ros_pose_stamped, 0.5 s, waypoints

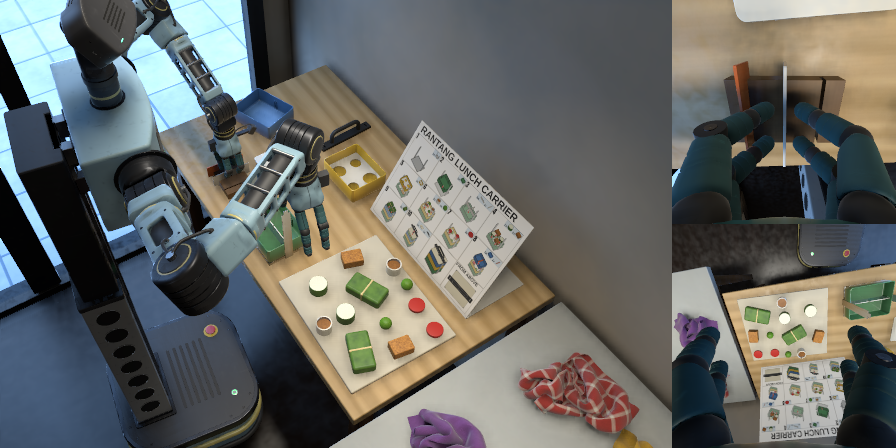R 327 -326 1235, 0 0 -100, 0 100 0, 112, tips 19 -66 131, 19 66 131, -19 66 131, -19 -66 131. L 318 234 854, -1 0 -100, 10 -100 0, 17, tips 19 17 131, 19 -17 131, -19 -17 131, -19 17 131. Base. Camera 28 -1145 2312, 26 57 -78, 91 -41 0
right_pose: {position: {x: 0.3272, y: -0.3258, z: 1.2355}, orientation: {x: 0.000, y: -1.000, z: 0.000, w: 0.001}}
right_gripper: {position: 0.1117}
right_thumb: {thumb_x: 0.0186, thumb_y: -0.0658, thumb_z: 0.1312}
right_index: {index_x: 0.0186, index_y: 0.0657, index_z: 0.1312}
right_middle: {middle_x: -0.0186, middle_y: 0.0657, middle_z: 0.1312}
right_ring: {ring_x: -0.0186, ring_y: -0.0657, ring_z: 0.1312}
left_pose: {position: {x: 0.3184, y: 0.2336, z: 0.8545}, orientation: {x: 0.999, y: 0.049, z: -0.003, w: 0.000}}
left_gripper: {position: 0.0173}
left_thumb: {thumb_x: 0.0186, thumb_y: 0.0169, thumb_z: 0.1312}
left_index: {index_x: 0.0186, index_y: -0.0166, index_z: 0.1314}
left_middle: {middle_x: -0.0186, middle_y: -0.0172, middle_z: 0.1308}
left_ring: {ring_x: -0.0186, ring_y: 0.0169, ring_z: 0.1311}
base: {forward: 0.0000, left: 0.0000, turn_left: 0.000}

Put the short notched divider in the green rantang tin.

right_pose: {position: {x: 0.3271, y: -0.3258, z: 1.2355}, orientation: {x: 0.000, y: -1.000, z: 0.000, w: 0.001}}
left_pose: {position: {x: 0.3184, y: 0.2337, z: 0.8432}, orientation: {x: 0.999, y: 0.049, z: -0.002, w: 0.001}}
left_gripper: {position: 0.0158}
left_thumb: {thumb_x: 0.0186, thumb_y: 0.0144, thumb_z: 0.1312}
left_index: {index_x: 0.0186, index_y: -0.0136, index_z: 0.1314}
left_middle: {middle_x: -0.0186, middle_y: -0.0153, middle_z: 0.1308}
left_ring: {ring_x: -0.0186, ring_y: 0.0144, ring_z: 0.1311}
base: {forward: 0.0002, left: 0.0000, turn_left: 0.000}
